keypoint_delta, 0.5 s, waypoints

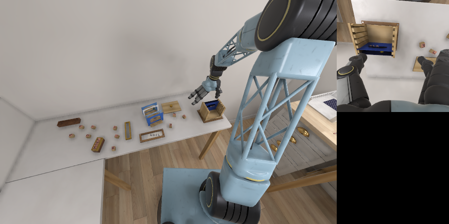R 284 638 646, 0 100 0, -96 0 -27, 141, tips 0 -83 176, 30 121 160, 0 81 178, -30 125 157. Camera 825, 0 78 63, 100 0 0

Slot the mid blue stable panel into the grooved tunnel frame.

R304500449499500516500499483t500500500i500504497m500500500r500500500
